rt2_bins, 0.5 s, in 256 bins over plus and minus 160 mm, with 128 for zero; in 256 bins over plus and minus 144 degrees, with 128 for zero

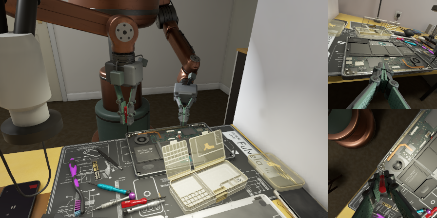R 254 -377 87, 0 -1 -100, 100 2 0, 12. L 402 -226 34, 24 -91 -33, -97 -26 0, 0. Camera 570 -888 422, -31 84 -45, 93 36 3

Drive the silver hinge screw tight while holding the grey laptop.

0 129 130 128 128 128 181 255 128 128 128 128 128 128 255
